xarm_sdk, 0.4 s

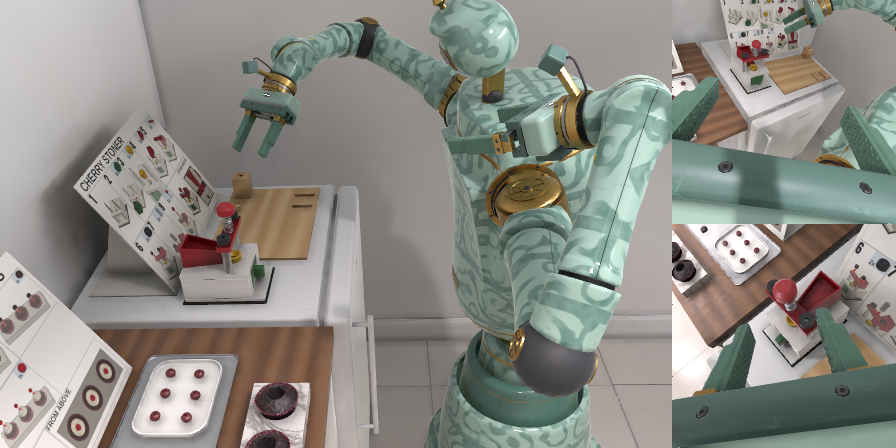R 551 -104 279, 46 62 -64, 80 -59 0, 56. L 188 284 455, 66 -68 -33, -72 -70 1, 110. Base. Camera 404 1105 831, -1 -85 -53, -100 5 -7
right.set_servo_cartesian([551.1, -103.9, 278.6, 179.9, -50.4, 53.6])
right.set_gripper_position(433)
left.set_servo_cartesian([188.4, 284.5, 454.7, 178.4, -71.0, -44.2])
left.set_gripper_position(850)
base.move(0.0, 0.0, 0.0)

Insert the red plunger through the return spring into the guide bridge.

finish()
